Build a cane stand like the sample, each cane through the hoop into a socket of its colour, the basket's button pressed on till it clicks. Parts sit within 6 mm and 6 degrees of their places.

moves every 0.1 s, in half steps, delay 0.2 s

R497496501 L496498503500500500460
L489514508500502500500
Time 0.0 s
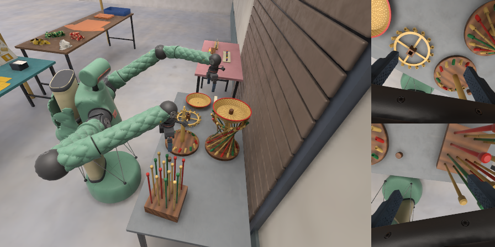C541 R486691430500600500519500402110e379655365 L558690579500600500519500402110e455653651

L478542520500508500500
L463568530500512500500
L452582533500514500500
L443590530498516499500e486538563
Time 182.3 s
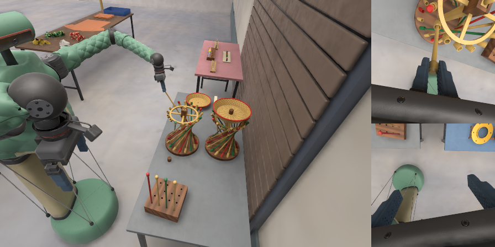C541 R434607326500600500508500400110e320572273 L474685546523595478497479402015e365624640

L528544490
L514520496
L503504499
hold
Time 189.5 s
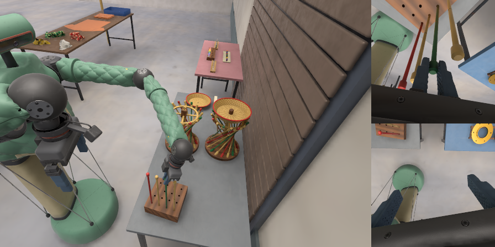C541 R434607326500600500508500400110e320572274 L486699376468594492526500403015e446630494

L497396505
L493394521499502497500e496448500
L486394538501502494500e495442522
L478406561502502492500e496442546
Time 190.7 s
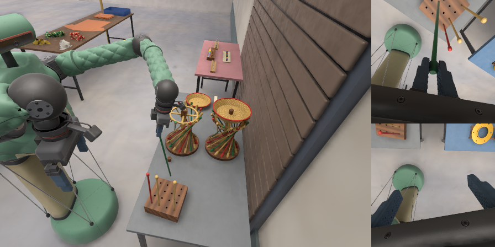C541 R434607326500600500508500400110e320572274 L476648407483598494520498402015e441595530

L468434589502504488500e470464568
L468434592502504488500e466466570
L467438591503504490500
L464442596503504490500
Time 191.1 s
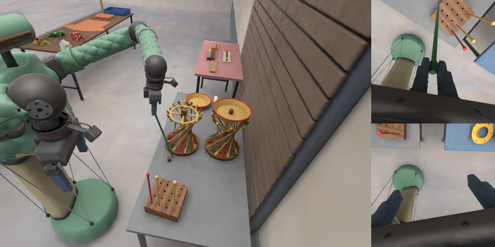C541 R434607326500600500508500400110e320572274 L470634425493600496517497401015e434584549

L463450598502504488500
L462460600502504488500e453486582
L458464602501504489500e448488583
L455472605503504490500e447498585
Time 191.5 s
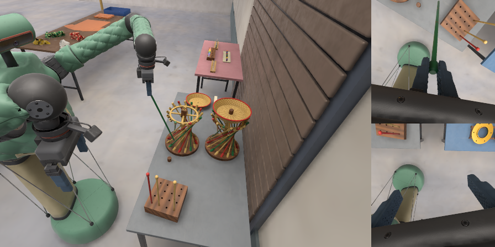C541 R434607326500600500508500400110e320572274 L463622446502600497514497401015e424579568

L454480607503504490500e446508587
L455492605502504492500e444516586
L456500606500504491500e437522587
L455506603502502492500
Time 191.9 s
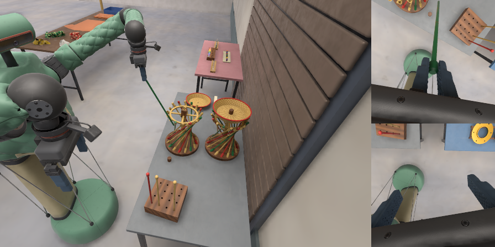C541 R434607326500600500508500400110e320572273 L454616468510599499510497401015e411577589

L454512602502502492500
L451518603502502492500e427538584
L450522605501502494500e421542582
L451520603501502494500e417546578
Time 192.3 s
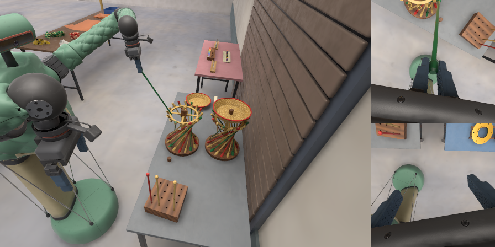C541 R434607326500600500508500400110e320572273 L445618490517599499508497400015e396583609

L451520603501504494500e413552573
L452520601501504494500e408554569
L456522599501502494500e407556563
L469532583501500494500e420554550
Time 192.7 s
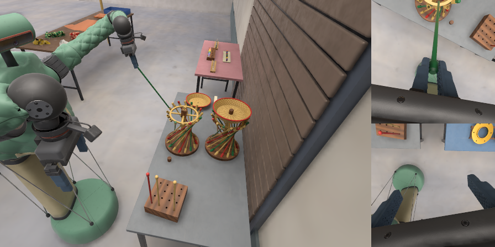C541 R434607326500600500508500400110e320573273 L435623512522597499506498400015e376592628

L485540562503500495500e445546534
L499542536e474532518
L510536515e496520507
L508520502
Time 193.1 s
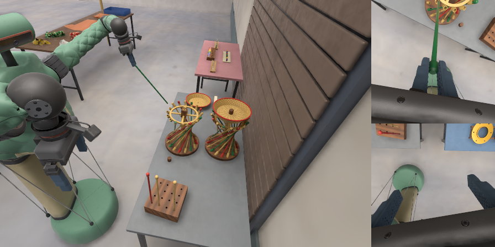C541 R434607326500600500508500400110e321573273 L429630530527596499504498400015e358604639

hold
L496496500
hold
hold
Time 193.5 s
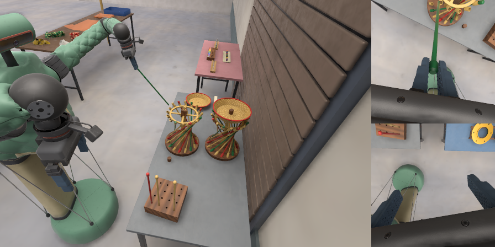C541 R434607326500600500508500400110e321573273 L431635532527596500505499400015e357606640

hold
L498498504
L497498505
hold
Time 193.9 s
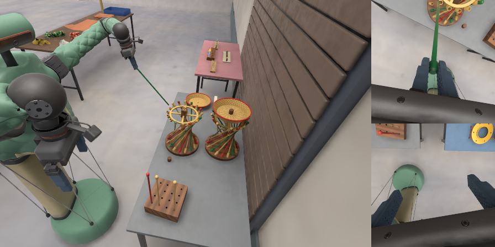C541 R434607326500600500508500400110e321573273 L431635532527596500505499400015e357606640

L496498503
hold
hold
L498508495
L500518487498502499500
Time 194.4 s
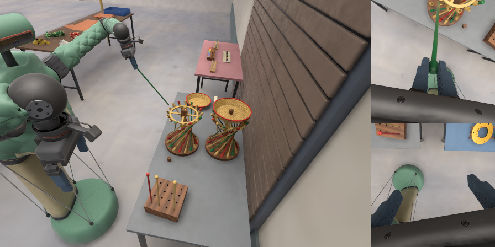C541 R434607326500600500508500400110e321573273 L431635532527596500505499400015e356606640

L508526489
L516532495
L529546502
L543562505e526520494
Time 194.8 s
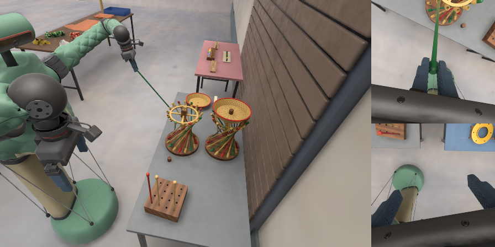C541 R434607326500600500508500400110e321573273 L432639530527596499504498400015e359607640

L553578506e533524490
L558584506e535526490
L561588506e538530489
L562586504e542530486
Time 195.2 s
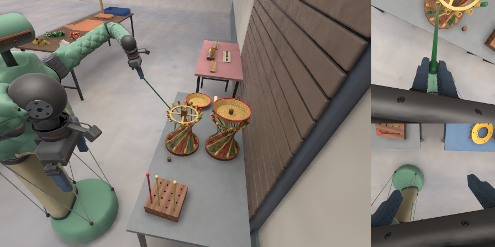C541 R434607326500600500508500400110e321572273 L441652530527596499504498400015e363611639

L559584505e544532483
L559586505e544532483
L559586505e544532481
L561588506e544534481
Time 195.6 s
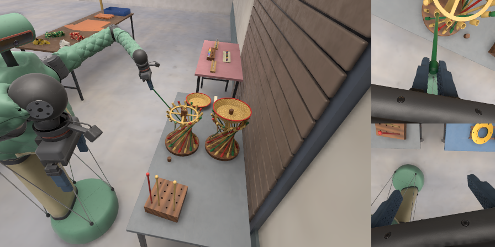C541 R434607326500600500508500400110e321573273 L455671530527596499504498400015e371617636

L561584506e546532477
L556576505e545530476
L544562503e535522482
L532546504e529520484
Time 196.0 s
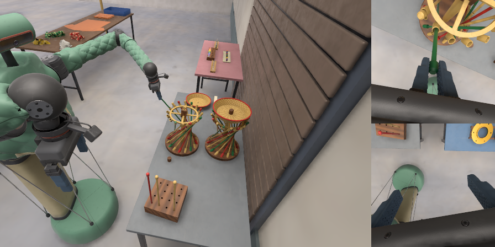C541 R434607326500600500508500400110e320573273 L468691531527596499504498400015e379624633

L516522504
hold
hold
hold
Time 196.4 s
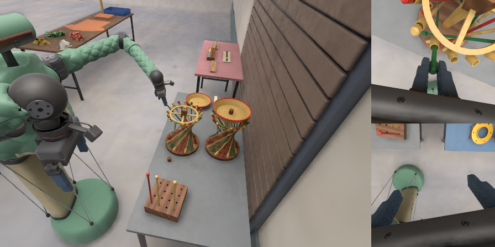C541 R434607326500600500508500400110e320573273 L476701531527596499504498400015e384628630

hold
hold
L504506502
L510514503501498498500
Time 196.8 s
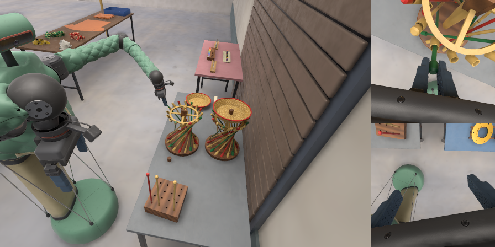C541 R434607326500600500508500400110e320573273 L476701531527596499504498400015e384628630

L514520503
L514522503500500500500
L514520503
L512516502500500500513
